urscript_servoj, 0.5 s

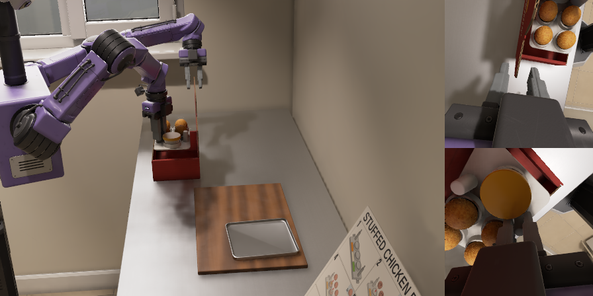R joints 136 4 47 96 -19 -70 135, 458 4 128, 0 0 -100, -83 -55 0, 16. L joints 102 20 86 37 -10 -123 -44, 638 154 227, -16 -48 -87, -95 31 0, 30. Torso joints 735. Base. Camera -20 -1754 880, 34 85 -41, 92 -38 -3
servoj([2.3738, 0.0622, 0.8288, 1.6675, -0.3392, -1.2294, 2.3509]) # right
rq_move(212) # right
servoj([1.7867, 0.3545, 1.5027, 0.6408, -0.1803, -2.1446, -0.7694]) # left
rq_move(174) # left
set_torso([0.735])
set_base([0.000, 0.000, 0.0000])

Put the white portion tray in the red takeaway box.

servoj([2.2567, 0.0244, 0.7640, 1.6342, -0.4497, -1.0974, 2.3030]) # right
rq_move(227) # right
servoj([1.7872, 0.3609, 1.5026, 0.6520, -0.1817, -2.1409, -0.7678]) # left
set_base([0.000, 0.000, 0.0001])
